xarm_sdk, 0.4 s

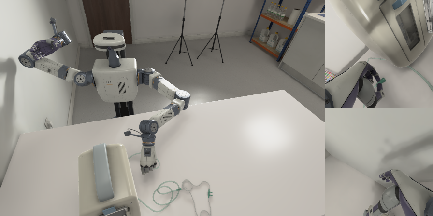R 293 -265 1233, 87 47 15, 48 -88 0, 96, tips 15 -12 123, 21 106 124, 4 106 125, -13 107 122, -28 104 102. L 721 163 787, 14 -2 -99, -98 11 -14, 0, tips 18 -34 106, 19 -53 109, 6 -45 64, -10 -42 57, -21 -41 52. Camera 1162 168 1628, -72 11 -69, 12 99 3
right.set_servo_cartesian([293.2, -265.1, 1233.2, 1.4, -81.5, -152.8])
right.set_gripper_position(850)
right.move_thumb(14.9, -12.0, 123.1)
right.move_index(21.1, 105.6, 124.2)
right.move_middle(3.9, 106.3, 125.3)
right.move_ring(-12.6, 106.7, 121.6)
right.move_little(-28.1, 104.4, 102.2)
left.set_servo_cartesian([721.3, 163.3, 787.4, -171.9, -0.2, -96.2])
left.set_gripper_position(0)
left.move_thumb(18.1, -34.4, 106.5)
left.move_index(19.2, -52.9, 108.6)
left.move_middle(6.5, -44.9, 64.5)
left.move_ring(-9.8, -42.2, 57.2)
left.move_little(-21.4, -41.0, 51.9)

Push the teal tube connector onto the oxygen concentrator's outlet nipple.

right.set_servo_cartesian([293.3, -265.2, 1202.7, 1.3, -81.5, -152.8])
left.set_servo_cartesian([721.3, 163.0, 786.7, -171.9, -0.3, -96.2])
left.move_thumb(18.6, -37.5, 104.4)
left.move_index(19.8, -48.7, 106.4)
left.move_middle(6.5, -44.9, 64.2)
left.move_ring(-10.4, -42.6, 56.2)
left.move_little(-21.1, -40.9, 52.0)
